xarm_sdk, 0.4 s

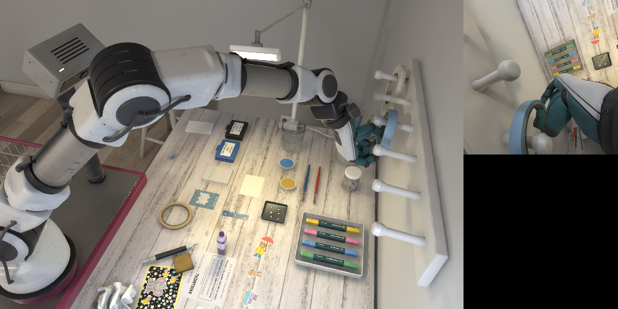R 982 295 320, 86 44 -27, -13 -31 -94, 0, tips 18 34 106, 19 55 108, 6 43 66, -10 41 59. Camera 837 -423 900, -21 71 -68, 96 28 -1
arm.set_servo_cartesian([982.4, 294.9, 320.5, -105.7, -11.9, -59.6])
arm.set_gripper_position(3)
arm.move_thumb(18.1, 34.0, 106.1)
arm.move_index(19.3, 55.5, 108.5)
arm.move_middle(6.1, 43.4, 66.0)
arm.move_ring(-10.0, 41.0, 58.5)

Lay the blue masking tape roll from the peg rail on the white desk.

arm.set_servo_cartesian([904.2, 290.8, 327.4, -112.0, -6.3, -60.6])
arm.set_gripper_position(0)
arm.move_thumb(19.0, 42.2, 100.9)
arm.move_index(21.6, 42.4, 99.4)
arm.move_middle(6.1, 44.4, 63.1)
arm.move_ring(-10.0, 42.5, 55.9)
